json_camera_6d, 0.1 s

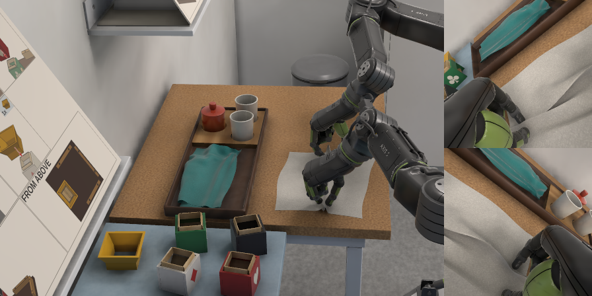R 246 15 1729, 6 87 49, -98 -3 19, 21, tips 14 15 124, 17 57 123, 6 45 63, -10 43 56, -22 42 51. L 213 111 1575, 7 83 55, 98 5 -20, 0, tips 15 -34 123, 17 -53 122, 6 -45 62, -10 -43 56, -22 -42 51. Base. Camera 937, -6 -85 -52
{"right": {"position": [0.246, 0.015, 1.729], "rotation": [-0.181, 0.492, -0.852, -0.981, -0.033, 0.189], "gripper": 0.021, "thumb": [0.014, 0.015, 0.124], "index": [0.017, 0.057, 0.123], "middle": [0.006, 0.045, 0.063], "ring": [-0.010, 0.043, 0.056], "little": [-0.022, 0.042, 0.051]}, "left": {"position": [0.213, 0.111, 1.575], "rotation": [0.189, -0.551, 0.813, 0.979, 0.046, -0.196], "gripper": 0.000, "thumb": [0.015, -0.034, 0.123], "index": [0.017, -0.053, 0.122], "middle": [0.006, -0.045, 0.062], "ring": [-0.010, -0.043, 0.056], "little": [-0.022, -0.042, 0.051]}, "base": [0.000, 0.000, 0.000]}

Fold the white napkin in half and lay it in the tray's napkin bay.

{"right": {"position": [0.242, 0.018, 1.733], "rotation": [-0.184, 0.495, -0.849, -0.981, -0.047, 0.186], "gripper": 0.002, "thumb": [0.016, 0.033, 0.122], "index": [0.017, 0.055, 0.122], "middle": [0.006, 0.045, 0.063], "ring": [-0.010, 0.043, 0.056], "little": [-0.021, 0.042, 0.051]}, "left": {"position": [0.211, 0.115, 1.576], "rotation": [0.186, -0.550, 0.814, 0.980, 0.048, -0.192], "gripper": 0.000, "thumb": [0.016, -0.043, 0.120], "index": [0.017, -0.050, 0.121], "middle": [0.006, -0.045, 0.063], "ring": [-0.011, -0.042, 0.056], "little": [-0.021, -0.041, 0.051]}, "base": [0.000, 0.000, 0.000]}
